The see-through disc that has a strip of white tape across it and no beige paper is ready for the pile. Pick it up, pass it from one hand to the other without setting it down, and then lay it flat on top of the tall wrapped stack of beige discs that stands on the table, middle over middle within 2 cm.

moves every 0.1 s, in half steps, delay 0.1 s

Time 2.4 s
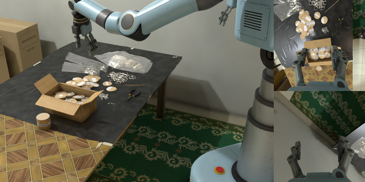C530 R629640679500600501407500463104e657602606 L444642595502598521583510446075e501594526

L479480554500442494500
L481478554500442494497
L484478550500442494500
L490478548501442496500
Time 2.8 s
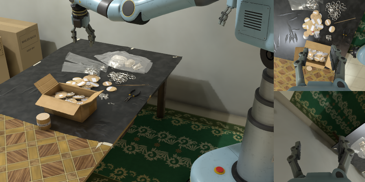C530 R629640679500600501407500463104e657602606 L441637606499598522599504484068e502584540

L492478543499446496500
L495480540499452496497
L496482531499462498500
L499490520499476498500
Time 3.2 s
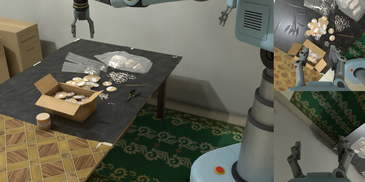C530 R629640679500600501407500463104e657602606 L439632614495598520598500522065e503572551

L497496510500488500500
hold
L501506502500498500500
hold
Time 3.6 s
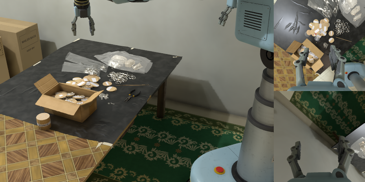C530 R629640679500600501407500463104e657602606 L439631616494598520596500530065e503568553

hold
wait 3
R500510500 L498510501e498504501
R500520500e499516503 L498520501e497518499
R500530500e499528503 L499530503e497538499
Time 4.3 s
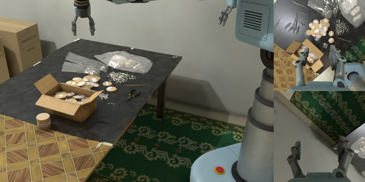C530 R629640679500600501407500463104e657603606 L439631616494598520595500530065e503569553

R499538503e498538505 L499538503e497556497
R499546503e499546504 L499546503e497564497
R501552502e499550503 L499554503e495564498
R500554500497500499500e499550503 L498556501e495560498
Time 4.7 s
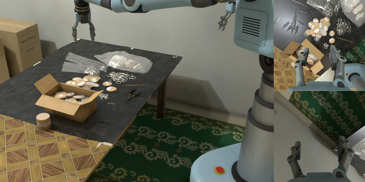C530 R629648679500600501407500463104e657610607 L439639616494598520595500530065e503580552

R500550500e499548504 L498548501e495560498
R498544501e498548505 L498544501500500500500e494560496
R499544503e499550503 L501544502e495560498
R501546502e499552503 L501546502e495560498
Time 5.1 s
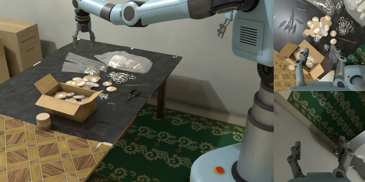C530 R629657679500600500407500463104e657621607 L439649616494598520595500530065e502593552

R501544502e499552503 L501546502e495558498
R501542502e499550504 L500544500e495556498
R498542501e499548504 L498542501e493554498
R500546500e499550503 L498546501e493554498
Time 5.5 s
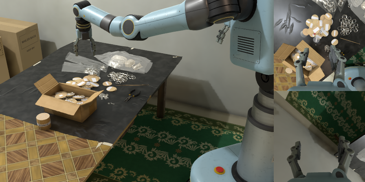C530 R629666679500600500407500463104e657631607 L439658616494598520595500530065e501606551

R499546503e499550503 L500546500499500498500e493554498
R501546502e499552504 L501544502e493556498
R500554500498500501500e499554504 L499546503e493558498
R501562497496500499500e499556503 L501546502e492560496
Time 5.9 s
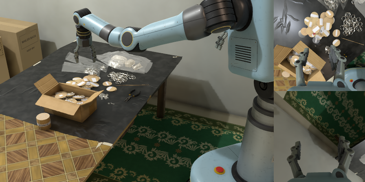C530 R629675679500600500407500463104e656642608 L439666616494598519595500530065e500618550

R502574495495500498500e499556503 L500548500e492560496
R504580492494500496500e500556500 L498548501e492558496
R503584490492500496500e499558498 L498548501e492556496
R503580490493500498500e500558500 L501548502e492556496
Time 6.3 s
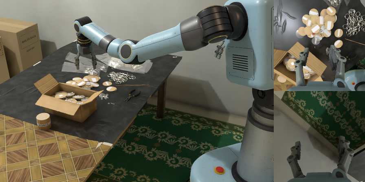C530 R630689678502600496407500463104e656654608 L439676615494598519595500530065e499630549

R503578490493500498500e500556500 L501546502e492556496
R505576490493500498500e500556500 L499544503e492554496
R505578490493500498500e500556500 L498544501e490554497
R505578490492500496500e499558498 L498544501e490554495
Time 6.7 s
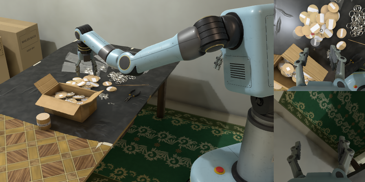C530 R630705676503600491407500463104e657666608 L439685616494598519595499530065e497642548

R504582488492500496500e499558498 L500544500e492554495
R503582486492500496500e501558496 L501544502e492552495
R505578485493500498500e501558496 L499542503e490550495
R504568488495500498500e501558497 L499536503501500502500e490548495
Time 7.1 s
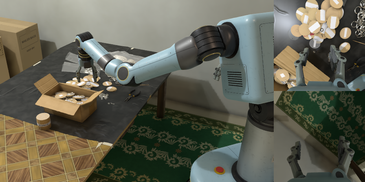C530 R631722673506599486407500463104e657678607 L439693616494598519595500530065e495654547

R505552492495500498500e500550500 L499526503e489542493
R502534495e500532500 L500516500e492526496
R501518497e500514500 Le496508499
L499502503
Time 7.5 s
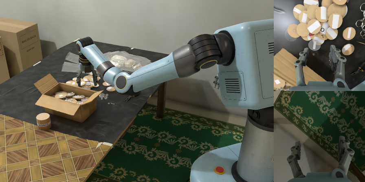C530 R632732671507598483407500463104e657688607 L439699616494598520595500530065e494663546

hold
R500508500
hold
E482500
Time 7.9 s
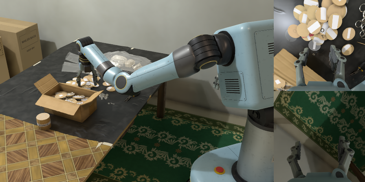C530 R632733671507598483407500463104e657689607 L439698616494598520595500530065e493662546

L500506500
hold
hold
hold
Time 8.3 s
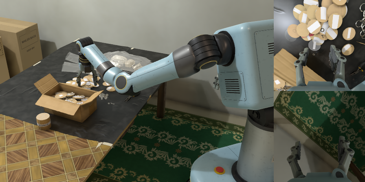C530 R632733671507598483407500463104e657689607 L439698616494598520595500530065e493662546

hold
L487512495503508501500
L475520491503514503497
L473534494503514503500
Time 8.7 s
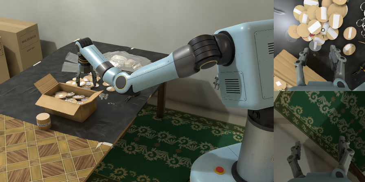C530 R632733671507598483407500463104e657689607 L437700615494598521596501527065e493662546

L482544503503508503500
L492542506501504502500
L496530506
L498518505
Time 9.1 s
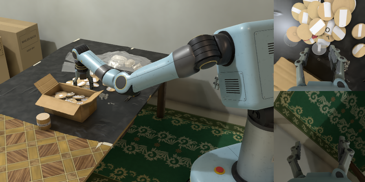C530 R632733671507598483407500463104e657689607 L434707615494597523598501521062e493662546

L499516503
hold
hold
L501504502500500500483
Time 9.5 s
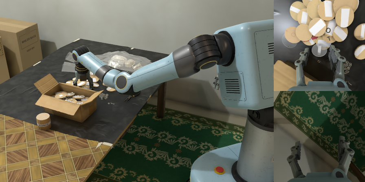C530 R632733671507598483407500463104e657689607 L434709616493597523598502521062e494662547

hold
hold
hold
L498506501
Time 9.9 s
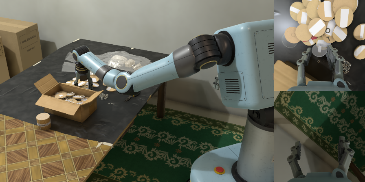C530 R632733671507598483407500463104e657689607 L434708616494597523598502521048e494663547

hold
L498506501500500500495
hold
hold
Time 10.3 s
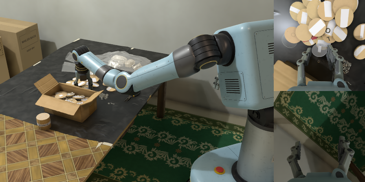C530 R632733671507598483407500463104e657689607 L434708616494597523598501521048e494662547

hold
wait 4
R490506507500500504500 L500496500
R475506513501502513491 L501482502
R456498519501502523500 L502460504
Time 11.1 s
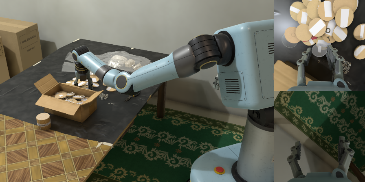C530 R632733671506598483407499463104e657689607 L434708616494597523598501521048e494662547

R438488522500502530484 L508444508500504500500
R428472520497502534500 L528450529497516499500
R428460516493502534493 L552466556497532497500
R433450511488502533500 L574482575495544498500
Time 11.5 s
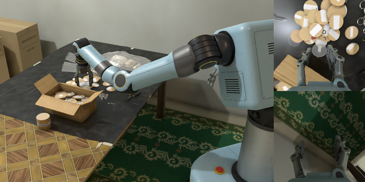C530 R620730675487597482409481464088e656686611 L437698618494597523599502517048e493660548

R436446508487502532493 L581490581495548498500
R439442505487500532500 L584494579495548498500
R439442505487500532493 L585492576495548498500
R439440505489502531500 L588490573496548500500
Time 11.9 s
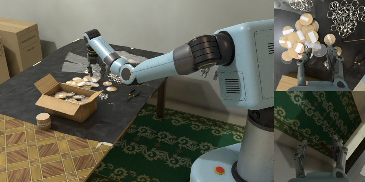C530 R606719676465590475415458467076e654681617 L453694634503598519599500484048e500659563

R437442505489502531493 L590488572496548500500
R436444508487504532500 L591488570497548499500
R435446511488504533492 L592486567497548499500
R431450512489506535500 L595486564498548501500
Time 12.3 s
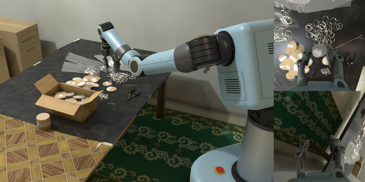C530 R593706677446578468426438473063e652676622 L471692649509599514587499451048e510655577

R428452516492508536492 L596486561496548502500
R427456518491510539500 L596484556496548502500
R425460519491512541491 L597482554498548501500
R424466522491516541500 L600482550498546501500
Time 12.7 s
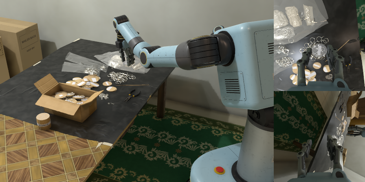C530 R579695680427559466443420481049e649671625 L491688662512599508565499424048e521650589

R424470522492518543490 L601482548499546503500
R427478523492518543500 L602480545500548504500
R429486522494518542491 L603480541499548503500
R436500519495520539500 L601480537499546503500
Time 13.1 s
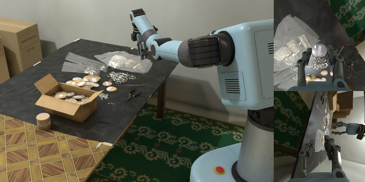C530 R563688684410533472468406492033e646668626 L512683672511599503535499406048e533644597

R445510515495522535495 L594480531500542504500
R460520509494518527500 L571486524501532502500
R476520504496514517500 L546492515500520500500
R488516503 L521498508500510500500
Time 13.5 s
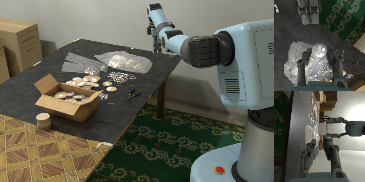C530 R552688687402508483492400499022e641667626 L531679678508600499506499400048e544637602

hold
hold
hold
hold
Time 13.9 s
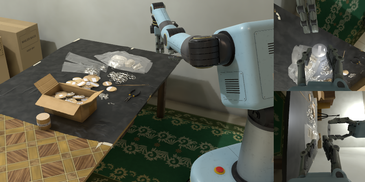C530 R551689687401505487495400499022e641667625 L534678679508600499501499400048e546635603

hold
R499506503 L498506501
R499508503 L498508501
hold
hold
